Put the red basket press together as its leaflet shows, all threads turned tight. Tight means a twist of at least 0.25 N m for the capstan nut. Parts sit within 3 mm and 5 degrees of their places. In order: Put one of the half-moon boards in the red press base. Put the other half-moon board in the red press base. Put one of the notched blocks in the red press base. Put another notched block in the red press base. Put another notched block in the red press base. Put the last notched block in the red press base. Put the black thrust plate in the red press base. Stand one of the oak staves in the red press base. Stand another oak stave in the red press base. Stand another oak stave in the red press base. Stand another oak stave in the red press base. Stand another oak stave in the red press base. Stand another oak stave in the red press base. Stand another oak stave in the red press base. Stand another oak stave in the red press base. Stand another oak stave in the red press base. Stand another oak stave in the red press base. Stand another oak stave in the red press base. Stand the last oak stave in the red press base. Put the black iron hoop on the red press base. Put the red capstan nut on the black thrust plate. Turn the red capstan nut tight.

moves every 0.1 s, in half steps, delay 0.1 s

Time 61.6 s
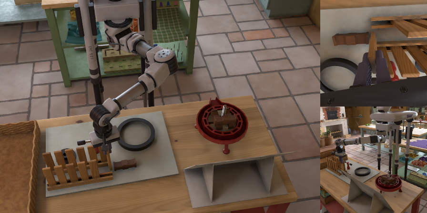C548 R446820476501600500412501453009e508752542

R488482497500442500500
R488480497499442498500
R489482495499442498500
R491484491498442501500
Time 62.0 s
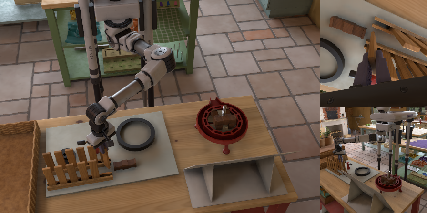C548 R443816475502600500439501421009e505748542

R497486485498442501500
R499492481500442500500
R500498480500442500500
R503502478500442500500
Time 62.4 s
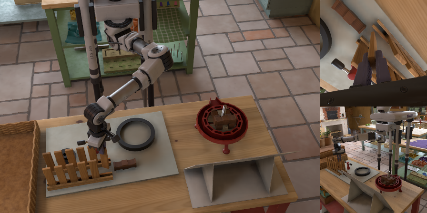C548 R443814472501600500477500403009e502746540

R505502476500442500500e489504491
R505504476500448500500
R505506476500456500500
R504504485500474500500
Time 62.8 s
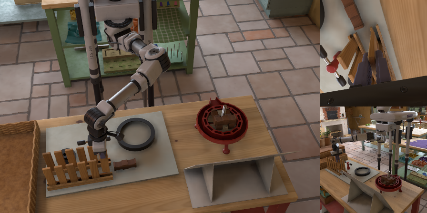C548 R444815467501600500515500401009e499747538

hold
hold
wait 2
R500502500
R500506500
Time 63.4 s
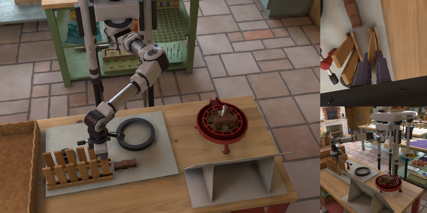C548 R444815466501600500519500402009e499747538

R500512500
R500512500
R502512499
R502512499
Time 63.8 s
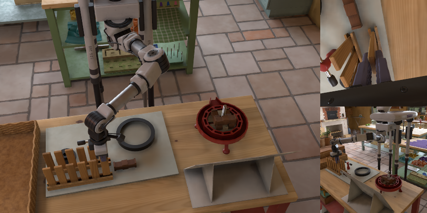C548 R444818466501600500519500402009e499748538

R500512500
R500512500
R500510500
R500510500
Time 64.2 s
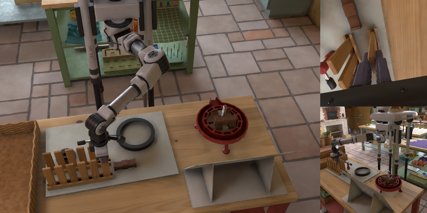C548 R444820466501600500519500402009e499749537

R500512500
R500512500
R500512500
R500512500
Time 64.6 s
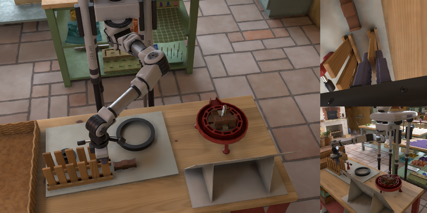C548 R444823466501600500519500402009e499750537

R500512500
R500510500
R500506500
hold
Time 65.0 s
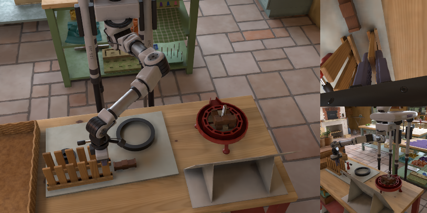C548 R444825466501600500519500402009e499751537

hold
R500502500500498500517
hold
hold
hold
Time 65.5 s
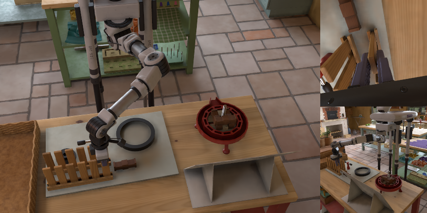C548 R444825466501600500520500402026e499751537

hold
hold
R500486500
R500462500
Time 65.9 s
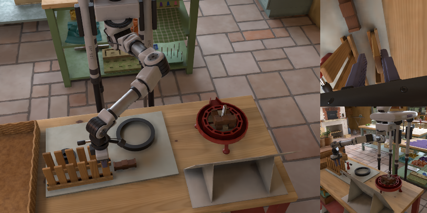C548 R444824466501600500520500402026e499751537

R502446503498510501500
R509446509500526500500
R517458513500542500500
R521476515500554500500
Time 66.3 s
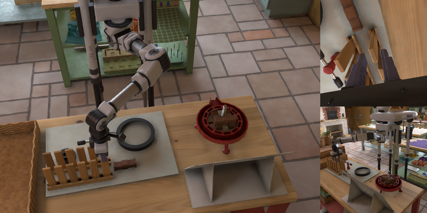C548 R446814468501600500503500400026e501746540

R524488519500560500500
R524492519500562500500
R527496520500562500540
R527498520500562500540
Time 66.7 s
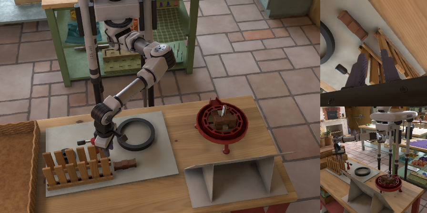C548 R451812471501600499459499409026e507746544

R525500521500562500540
R525500521500562500540
R525502521500562500540
R527502520500562500540
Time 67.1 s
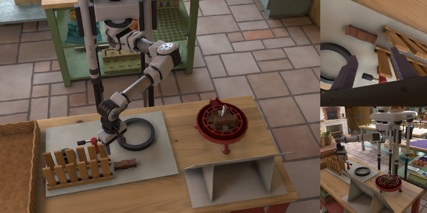C548 R457812476500600499423499436066e513748548

R527506520500562500540
R525510521500562500538
R521528519502550499500
R514554512502530499500
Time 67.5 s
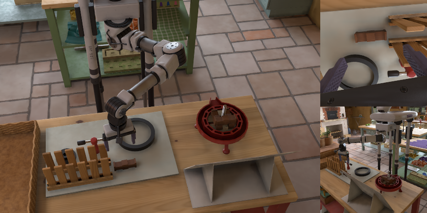C548 R462814480500600499404500473110e518751552

R508582504500514500500
R502602499
R499600498
R499580498
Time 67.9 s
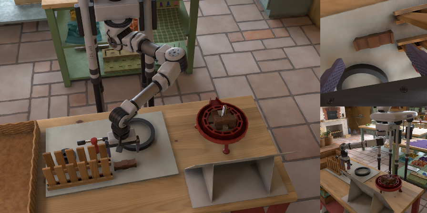C548 R463834480500600499402500480110e520760551

R500550500
hold
R500504500
hold
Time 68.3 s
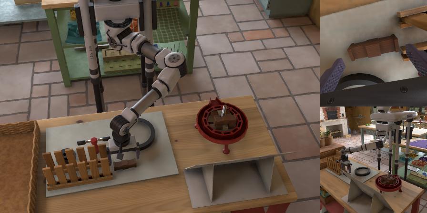C548 R463840480500600499402500480110e520764550

hold
R500520500
R500542500e500528497
R500552500
R500546500499500498460
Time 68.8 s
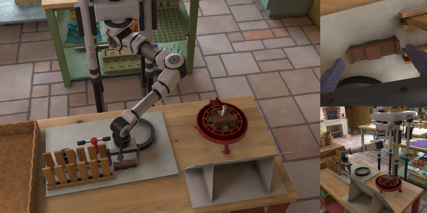C548 R463846480500600499402500479110e519768550

R500528500499500498460
R500510500500500500460
R500500500
hold
